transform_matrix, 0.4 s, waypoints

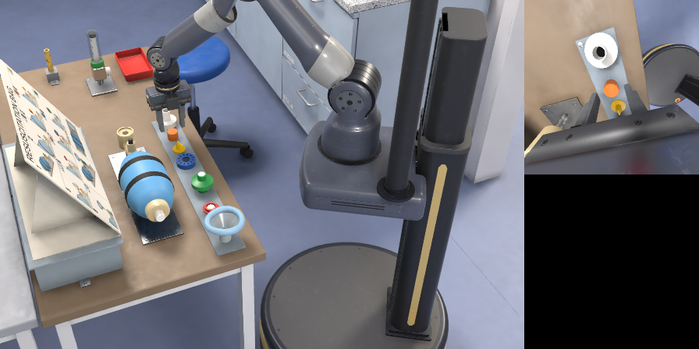R 549 -63 52, -1 1 -100, -85 -53 0, 47. Base. Camera 36 1440 1214, 13 -75 -65, -99 -17 -1
matrix: 0.526 -0.851 -0.005 0.549 -0.851 -0.526 0.010 -0.063 -0.012 -0.001 -1.000 0.052; gripper: 0.047
base: 0.000 0.000 0.000

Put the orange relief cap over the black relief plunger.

matrix: 0.524 -0.851 -0.005 0.550 -0.851 -0.524 0.009 -0.063 -0.011 -0.001 -1.000 0.040; gripper: 0.038
